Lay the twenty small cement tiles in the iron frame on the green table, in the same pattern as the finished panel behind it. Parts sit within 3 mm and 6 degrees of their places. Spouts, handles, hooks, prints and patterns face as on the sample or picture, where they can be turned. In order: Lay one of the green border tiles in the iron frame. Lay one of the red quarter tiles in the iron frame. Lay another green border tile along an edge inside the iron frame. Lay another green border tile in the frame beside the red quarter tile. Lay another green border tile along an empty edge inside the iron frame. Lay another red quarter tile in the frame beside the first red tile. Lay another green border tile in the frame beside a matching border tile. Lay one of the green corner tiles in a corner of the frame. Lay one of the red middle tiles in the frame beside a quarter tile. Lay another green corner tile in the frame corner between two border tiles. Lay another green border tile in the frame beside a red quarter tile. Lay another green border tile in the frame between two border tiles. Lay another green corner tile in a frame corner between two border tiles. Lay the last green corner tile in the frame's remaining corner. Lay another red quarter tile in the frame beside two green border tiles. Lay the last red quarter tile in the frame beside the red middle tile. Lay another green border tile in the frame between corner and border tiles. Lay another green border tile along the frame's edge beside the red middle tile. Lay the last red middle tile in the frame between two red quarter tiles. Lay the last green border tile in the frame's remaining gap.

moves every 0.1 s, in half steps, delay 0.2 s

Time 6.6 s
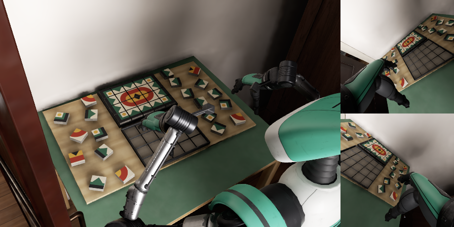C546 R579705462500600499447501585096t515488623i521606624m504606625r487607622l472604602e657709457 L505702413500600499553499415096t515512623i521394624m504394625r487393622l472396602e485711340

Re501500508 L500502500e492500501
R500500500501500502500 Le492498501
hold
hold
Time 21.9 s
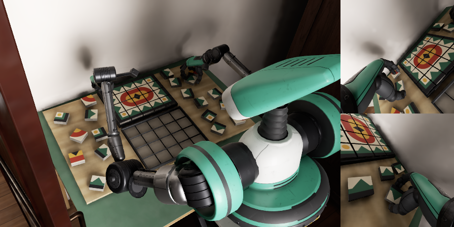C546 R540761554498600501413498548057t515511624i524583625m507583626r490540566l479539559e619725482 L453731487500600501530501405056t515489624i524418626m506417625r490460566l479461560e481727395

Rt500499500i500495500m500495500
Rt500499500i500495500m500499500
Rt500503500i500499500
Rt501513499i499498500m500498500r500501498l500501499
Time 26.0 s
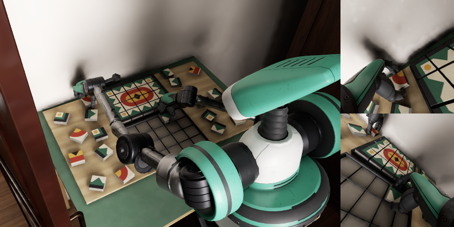C546 R513758490499600502447498585045t515516624i524576625m506576625r490543556l478542551e609736471 L427761509495600506560508420057t515489624i524418626m506417625r490460566l479461560e487715413

hold
Rt501511498i500495499m500495499 Lt500494500i500505500m500505500
Rt500499500i500499500m500499500
Ri500501500m500501500 Li500505500m500505500
Rt500499500i500502500m500502500 Lt500496500i500505500m500505500
Rt500499500i500503500m500503500 Lt500501500i500502500m500505500
Rt500498500i500504500m500503500 Lt500497500m500501500
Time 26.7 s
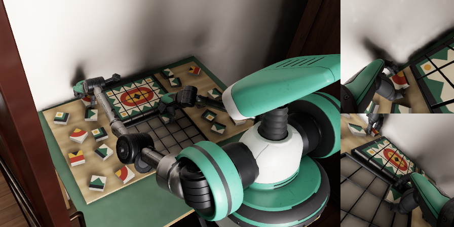C546 R513758490499600502447498585049t515514625i524576625m506577625r490543556l478542551e609736471 L428761509495600506560508420048t515485624i524422626m506422625r490460566l479461560e487715413

R500500500t500496500i500505500m500506500r500498504l500499503 Lt500488499i499505499m500504499r500500498l500500498
Rt500497500m500506500r500499503 Lt501480497i499508499m500506498r500500497l501500497
Rr500498507l501498506 Lt501479496i499509498m500509497
Rm500501500l500499504 Lt502478496i499511498m500511497r500500497l501499497
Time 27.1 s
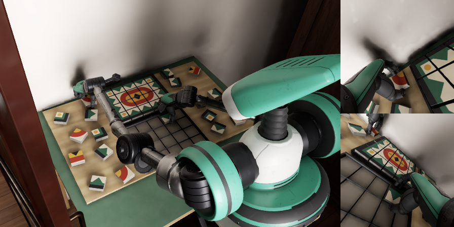C546 R513759490499600501447498585056t515511625i524581625m506581625r490542558l478541552e609736471 L428761509495600506560508420046t515485625i524424626m506423626r490460565l479461559e487715413

R500494500m500499500r500500504l500500503 L500492500i499512498r500500497
R500486500r500500502l500500502 L500480500l500500498
R500476500t500501500r500500502 L502466499r500500497l500500498
R502470504 L503456497502502499500
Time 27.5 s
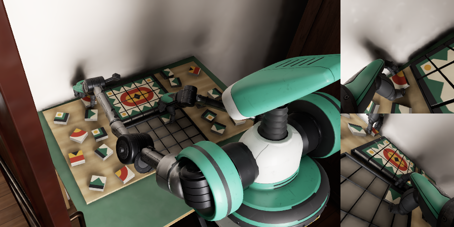C546 R513758490499600501447498585058t515510625i524583625m506583625r490541563l478540557e609736471 L428761509495600506560508420044t515484624i524424625m506424625r490460562l479460556e487715413

R501472517r500500502l501500501 L514458488502512499500i499511498r500499497l500499498
R500478537501500502500 L535470475500524500500
R500486556r500499501 L556482462500538500500r500499498l500499498
R499492576503498501500l500499501 L572490450500552500500
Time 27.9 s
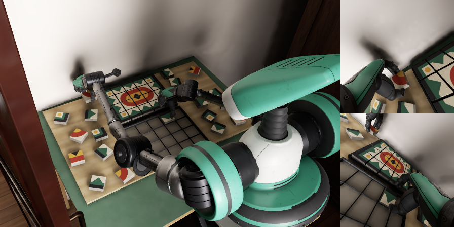C546 R513752493499600501447498585058t515511625i524583625m506583625r490541565l478540558e607734472 L430752507496600507555508417044t515484625i524424625m506424625r490460559l479460553e485716411

R499496587 L582496442499558498500
R501498591e505476522 L586500440499560498500r499499499l500499499
R500498589502500504500e502476521 L586500442499562498500
R501498591e499478518 L586500442499562498500
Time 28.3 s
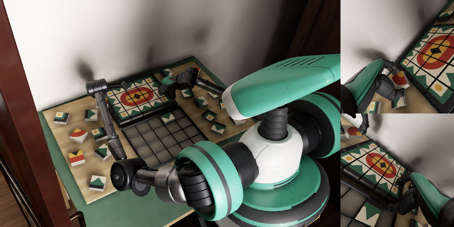C546 R512751510499600502446497584057t515511625i524583625m506583625r490540566l478539560e607730476 L446751496498600508520508402044t515484625i524424625m506424625r490459557l478459552e484728398

R501500591503498503500e494476516 L586500442499562498500r500499499
R500500589 L586500440499562498500
R500498589503500503500 L586498440499562498500
R500500589503500503500 L586500442499562498500
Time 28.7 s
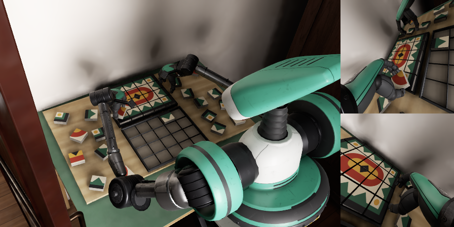C546 R512751530497600503445496584057t515511625i524583625m506583625r490540566l478539560e606725480 L465751484502600508474508404044t515484625i524424625m506424625r490458556l478458551e483734387

R498502590 L586500442499560498500
R498506590503498503500 L585502445497560499500
R499508576 L577504451497554499500
R499512561 L559504460499542498500
